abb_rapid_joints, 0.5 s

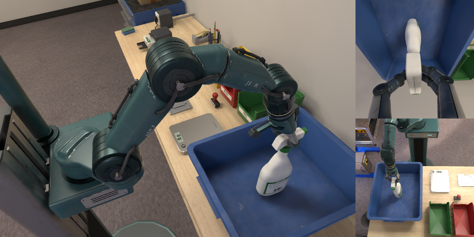R joints 49 -43 31 90 4 39 -99, 592 -149 284, 34 0 -94, 0 100 0, 18, tips 0 -17 121, 10 15 123, -10 15 123. Torso joints 885. Camera 207 -478 821, 18 69 -70, 93 -35 -10
MoveAbsJ [49.4,-42.7,31.3,89.6,3.5,39.4,-98.9], vmax, fine, tool0;
g_MoveTo 18.0;
Set_thumb [0.0,-17.5,121.5];
Set_index [9.7,14.9,122.9];
Set_middle [-9.7,15.0,123.1];
Set_torso [884.8];

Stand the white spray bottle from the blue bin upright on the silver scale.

MoveAbsJ [44.4,-36.9,23.0,76.1,2.9,61.0,-98.4], vmax, fine, tool0;
g_MoveTo 3.0;
Set_thumb [0.0,6.5,109.8];
Set_index [9.7,-4.3,114.8];
Set_middle [-9.7,-4.2,114.8];
